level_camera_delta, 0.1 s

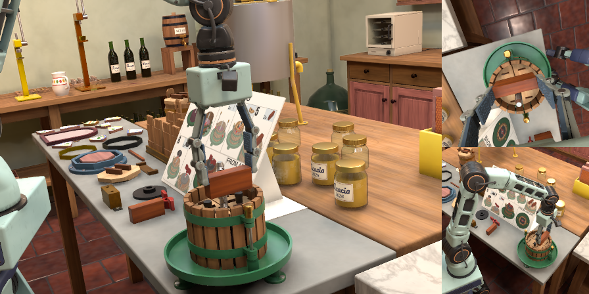R -15 282 870, 0 100 0, -88 0 -47, 85. Base. Camera 493, -3 27 96, 100 9 0

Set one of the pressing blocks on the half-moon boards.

R500504500501499500491
